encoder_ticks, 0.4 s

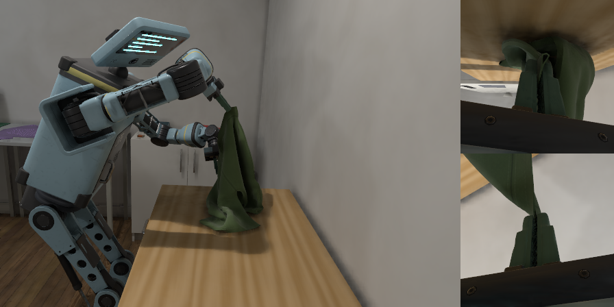R joints 136 11 -85 103 -108 89 -76, 504 47 1187, 67 12 -73, 10 96 25, 3. L joints 53 44 -32 103 89 -70 -64, 491 171 882, 12 -74 -66, 98 0 18, 4. Torso joints 438. Base. Camera 407 -1318 1370, 8 96 -26, 100 -7 6
3597,2169,1085,3216,817,3059,1185,3,2646,2547,1679,3220,3059,1247,1324,4,438,0,0,2048

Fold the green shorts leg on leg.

3591,2166,1122,3173,868,3086,1284,5,2674,2597,1714,3225,3068,1225,1284,5,438,0,0,2048
